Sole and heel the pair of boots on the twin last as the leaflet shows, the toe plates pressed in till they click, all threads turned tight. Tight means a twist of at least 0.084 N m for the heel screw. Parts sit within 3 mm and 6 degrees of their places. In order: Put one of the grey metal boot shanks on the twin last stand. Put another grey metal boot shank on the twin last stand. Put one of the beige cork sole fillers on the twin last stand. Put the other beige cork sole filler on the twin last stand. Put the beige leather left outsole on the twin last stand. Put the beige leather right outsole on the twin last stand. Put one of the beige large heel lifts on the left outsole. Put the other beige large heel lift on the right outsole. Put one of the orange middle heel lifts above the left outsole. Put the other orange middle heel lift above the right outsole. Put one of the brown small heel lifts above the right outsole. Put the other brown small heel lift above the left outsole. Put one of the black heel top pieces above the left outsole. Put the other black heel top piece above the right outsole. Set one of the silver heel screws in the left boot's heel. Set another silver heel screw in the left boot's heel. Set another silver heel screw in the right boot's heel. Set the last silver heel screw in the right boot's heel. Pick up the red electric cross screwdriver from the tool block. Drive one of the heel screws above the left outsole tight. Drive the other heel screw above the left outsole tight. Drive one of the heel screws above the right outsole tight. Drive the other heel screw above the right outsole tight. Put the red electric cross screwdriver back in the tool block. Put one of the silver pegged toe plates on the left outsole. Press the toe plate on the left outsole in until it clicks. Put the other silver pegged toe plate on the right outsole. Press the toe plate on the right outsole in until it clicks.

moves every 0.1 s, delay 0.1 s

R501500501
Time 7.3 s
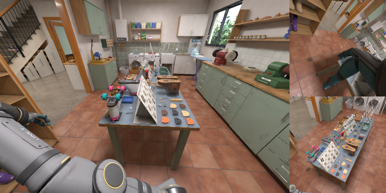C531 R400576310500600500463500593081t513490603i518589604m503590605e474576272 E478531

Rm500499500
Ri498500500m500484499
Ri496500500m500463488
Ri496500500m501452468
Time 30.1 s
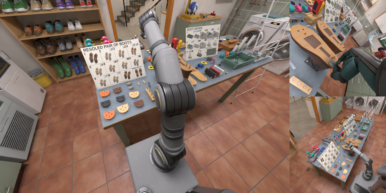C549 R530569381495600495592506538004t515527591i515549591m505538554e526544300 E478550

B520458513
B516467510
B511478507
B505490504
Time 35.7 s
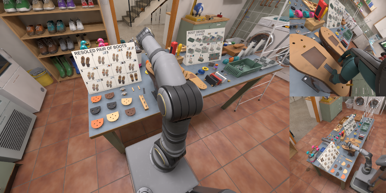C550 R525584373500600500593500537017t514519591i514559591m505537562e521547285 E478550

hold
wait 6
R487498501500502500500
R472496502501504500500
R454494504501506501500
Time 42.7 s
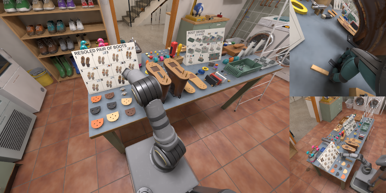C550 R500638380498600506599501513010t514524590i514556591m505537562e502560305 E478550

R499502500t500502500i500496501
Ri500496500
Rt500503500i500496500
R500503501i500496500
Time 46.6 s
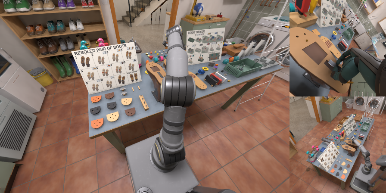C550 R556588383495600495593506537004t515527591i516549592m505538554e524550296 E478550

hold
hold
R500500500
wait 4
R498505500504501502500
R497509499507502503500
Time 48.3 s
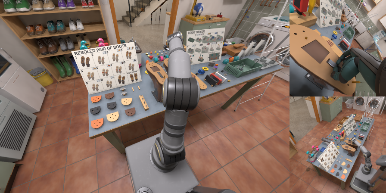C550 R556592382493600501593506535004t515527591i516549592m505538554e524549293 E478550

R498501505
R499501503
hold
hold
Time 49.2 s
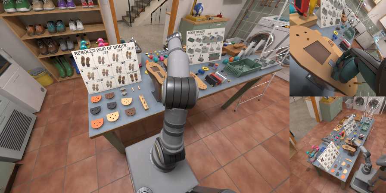C550 R556593384493600501593506535005t514526591i516549591m505538554e524549294 E478550

Rt500496500i500504500
Rt500493500i499511500m500499503
Rt500495500i498512500m500499505
Ri498512500m500499506
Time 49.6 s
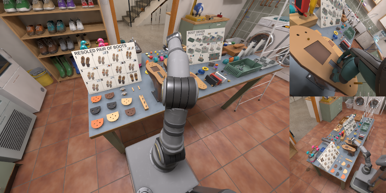C550 R556593384493600501593506535014t514520591i515557591m505537557e524549294 E478550

Ri498508500m500500505
Ri498505501
R500500500m500500502
R500495500500500499500i499501502
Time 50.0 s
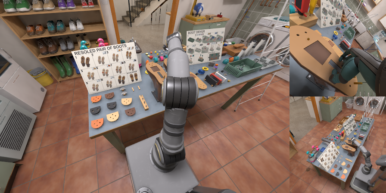C550 R556593384493600501593506535018t514519591i514564591m505537561e524549294 E478550

R500487501499499496500i499500502
R499480501499499494500i500498501
R499479501499499495500i501496500
R499484500500499497500i501496499
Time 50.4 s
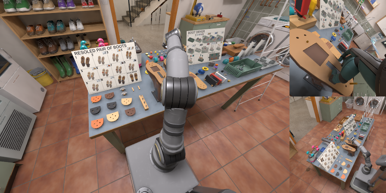C550 R555587384499600500593501536018t514519591i513563592m505537562e523549294 E478550

R500491500
hold
hold
hold
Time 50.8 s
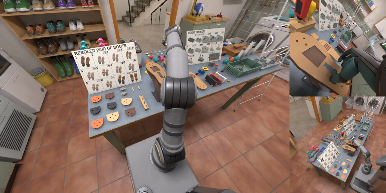C550 R555585384499600500593500537017t514519591i514560591m505537562e524549294 E478550

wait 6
B500498500
B501493500
B502484500
B504475500
B505466500
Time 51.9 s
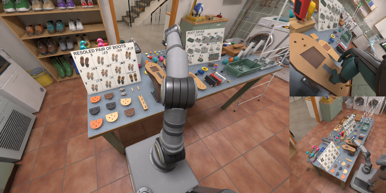C550 R558585385500600501593500537017t514519591i514560591m505537562e527549296 E478550

B506458500
B507451500
B508444500
B509439500
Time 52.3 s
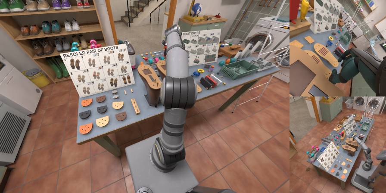C550 R560585388500600501593500537017t514519591i514560591m505537562e531550300 E478550

B509434500
R501500501 B510430500
B510427500
B511425500
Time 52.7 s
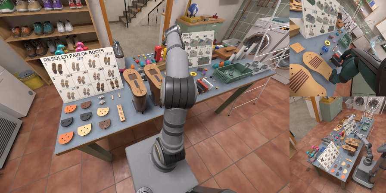C550 R563584385499600501593500537017t514519591i514560591m505537562e534549297 E478550

B511425500
B511425500
B510426499
B510429499
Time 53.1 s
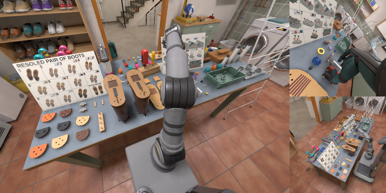C550 R563588385499600500594500535017t514519591i514560591m505537562e532553298 E478550

B510433500
B509438500
B508443500
B507449500
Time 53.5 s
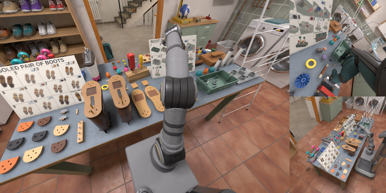C550 R560586389499600500593500537017t514519591i514560591m505537562e531550301 E478550

B507456500
B505464500
B504472500
B502481500
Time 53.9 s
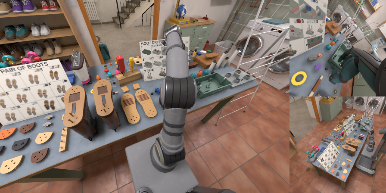C550 R556586387499600500593501537017t514519591i514560591m505537562e525550297 E478550

B502490500
hold
hold
hold
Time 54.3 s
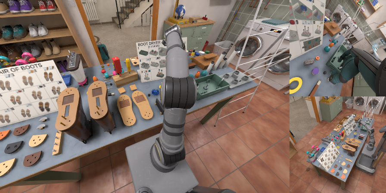C550 R556587384499600500593500536017t514519591i514560591m505537562e523551295 E478550

hold
hold
Rt500500501i500501502m500500501
Rt500495507i499508509m499501512
Rt500484513i501519513m498510529
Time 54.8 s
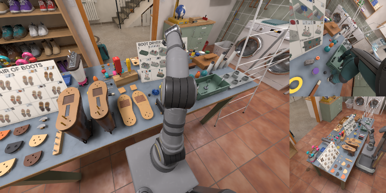C550 R555584386499600500593500536018t514518592i514562595m505536565e522548297 E478550

Rt499475512i502525510m498535540
Rt501476506i504521504m499547531
Rt499485501m500543516
Rt499493498m500524502
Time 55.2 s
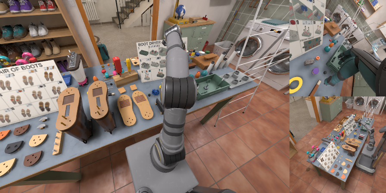C550 R555584386499600500593500536078t514493604i517589604m503578606e522548297 E478550

Rt498497499m500512500
hold
Rm500503500
Rt500501501m500500499
R497501501500497500500t500510501i500494501m500494499
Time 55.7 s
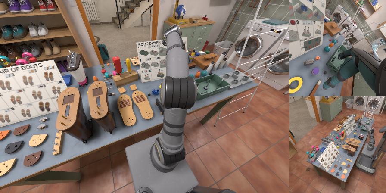C550 R555584386499600500593500536081t512490603i517589604m503590605e522548297 E478550

R493503501500492500500t500509501i500488501m500488500
R488506501500485500500t500512501i500487501m500487501
R484507501500481500500i501495500m500494500
R482508501501478500500t500504500m500499500
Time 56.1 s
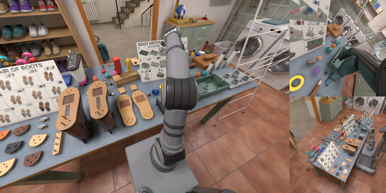C550 R552585386499600500588500547064t512501606i517577605m503578605e523547293 E478550

R480509502501477500500t500507500i500491500m500496499
R481509502501476501500t500496499i500498500m500498500
R480509502500477501500t500499500i500498500
R481508502500477500500t501519498i500488500m500493500
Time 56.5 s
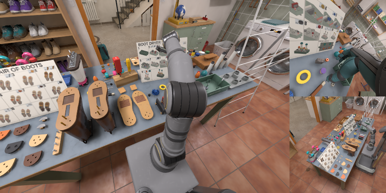C550 R545588387499600501571500570057t512504605i518573605m503575605e524546287 E478550

R481509502500477500500t500499499i500501500m500500501
R481509501500477500500t500503500i500498500m500498500
R481509501500477501500t500490499i500508499m500503500
R480509502501477501500
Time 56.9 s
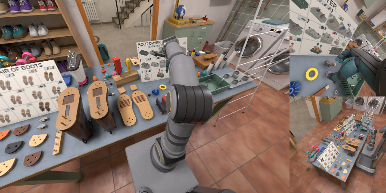C550 R538592387499600501549500587051t512508605i518571606m503573605e525545284 E478550

R481509502501477501500i500504500m500502500
R481509502501477500500
R481509502500477500500
R480509502500476500500
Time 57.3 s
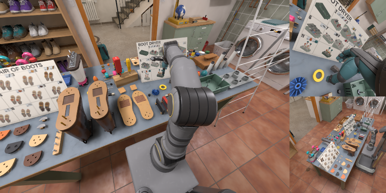C550 R531595388499600501522499598059t513503604i518575605m503575605e525545283 E478550

R480509502500476500500
R481509502500476500500
R481509502500477501500
R481509502500477501500
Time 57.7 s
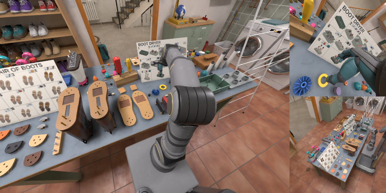C550 R524598388499600501492499600059t513503604i518575606m503575605e525545285 E478550

R481509502501477501500
R481509502501477500500
R481509502501477500500
R480509501500476500500
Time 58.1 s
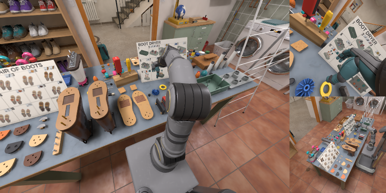C550 R517601389498600501465498594059t513503604i518575606m503575605e524546288 E478550

R480509501500476500500
R481509502500476500500
R481509502501477500500
R481509502500477501500
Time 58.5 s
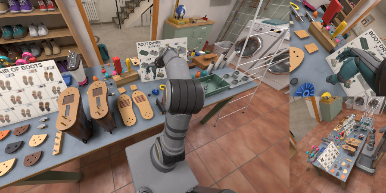C550 R510605389498600500439498579059t513503604i518575606m503575605e523547294 E478550

R480509502500477501500
R481509502500477500500
R481509502501477500500
R481509501501477500500
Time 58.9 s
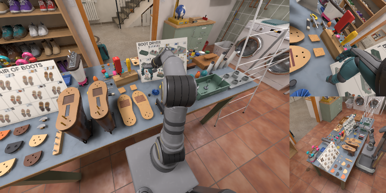C550 R502608390498600500419498558059t513503604i518575606m503575605e522550301 E478550

R480509502500477500500
R480509502500477500500
R481509502500477501500
R481509501500477501500
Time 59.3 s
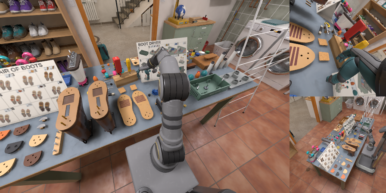C550 R495611391498600500406498533059t513503604i518575606m503575605e521554309 E478550

R481509501500477500500
R481509502501477500500
R480510502500477500500
R481510502500477501500
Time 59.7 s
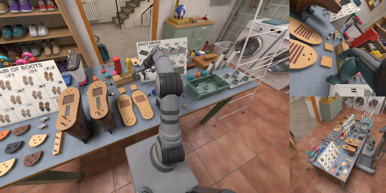C550 R488615391497600500400497504059t513503604i518575606m503575605e520560317 E478550

R482510501500478500500
R484513501501480500500
R485517501501483500500
R487519501500485500500
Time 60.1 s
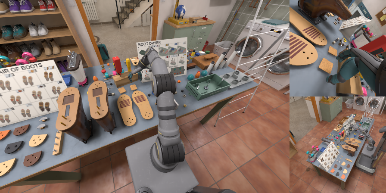C550 R483622390498600499403498475059t513503604i518575606m503575605e520571323 E478550

R490519501500488500500
R494514501500492500500
R497507500
hold
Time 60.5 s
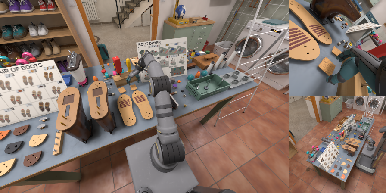C550 R480628390498600499408498462059t513503604i518575606m503575605e519576327 E478550

hold
hold
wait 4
R497510500500499500500
R494519499500498500500
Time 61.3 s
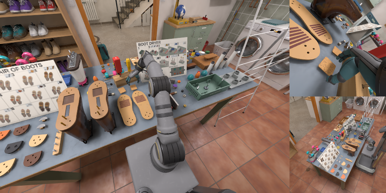C550 R479628390498600499408498462059t513503604i518575606m503575605e519576327 E478550

R494523499
R497518499
R499511499
hold
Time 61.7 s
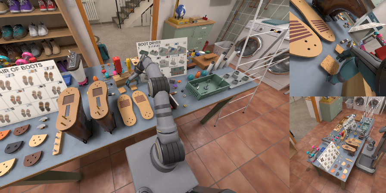C550 R478635390498600499408498460059t513503604i518575606m503575605e518578328 E478550

hold
hold
Rt500505500i500498500m500497500
Rt500507500i500496500m500495500
Rm500495500
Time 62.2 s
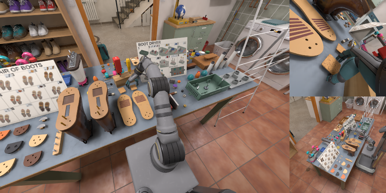C550 R477636389498600499408498460054t513506604i518574606m503573605e518577328 E478550

Rt500506500i500496500m500495500
Rt500505500i500496500m500495500
Ri500496500m500495500
Rt500500501i500495500m500498500
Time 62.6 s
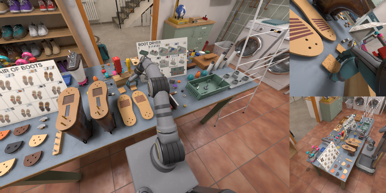C550 R477636389498600499408498460044t513512604i518569606m503568605e518577328 E478550

Rt500499500i500495500m500501500
Ri500495500m500501500
Rt500505500i500499500m500498500
Rt500510499i500498499m500496499
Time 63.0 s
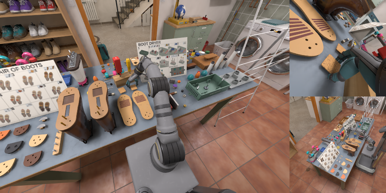C550 R477636389498600499408498460045t513510604i518566606m503568606e518577328 E478550

Rt501514499i500496499m500495499
Rt501512498i500494499
Ri500493499m500495499
hold
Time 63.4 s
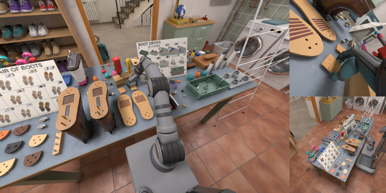C550 R478636389498600499408498460042t513513604i518567605m503567605e518577328 E478550

hold
R499490499
R498478497500500501500
R492464489502500501500
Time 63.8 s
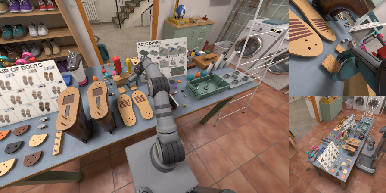C550 R477633389498600499408497460042t513512604i518566605m503567605e518576327 E478550

R486457479503500501500
R479451471503500501500
R477450468503500502500
R477449468504500502500
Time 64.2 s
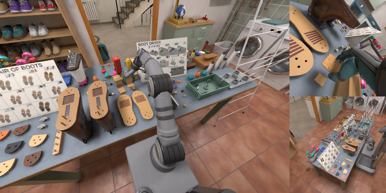C550 R471617380496600503408497460042t513512604i518566605m503567605e518565318 E478550

R477450467504500502500
R477450467504500502500
R476450467503500502500
R477452468503500501500
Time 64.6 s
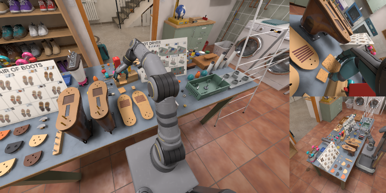C550 R461596371494599508407497463042t513512604i518566605m503567605e515554307 E478550

R478455469504500501500
R479464471504500501500
R479474471504500502500
R474487465504500502500
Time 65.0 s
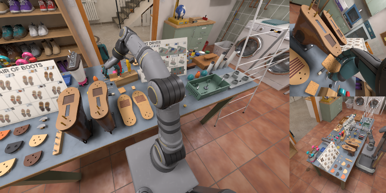C550 R453582360493599513407498463042t513512604i518566605m503567605e515550298 E478550

R469496457505500503500
R468504454505500503500
R471508458505500502500
R479510470504500501500
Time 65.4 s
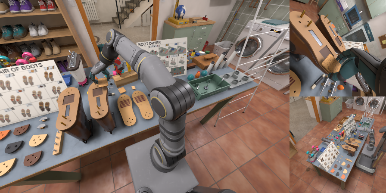C550 R442582345490597520407498463042t513512604i518566605m503567605e517546287 E478550

R487510481
R494507492
hold
hold
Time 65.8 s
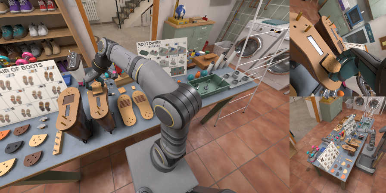C550 R438585340489597522407498463042t513512604i518566605m503567605e518545284 E478550

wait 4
R501499502
hold
hold
hold
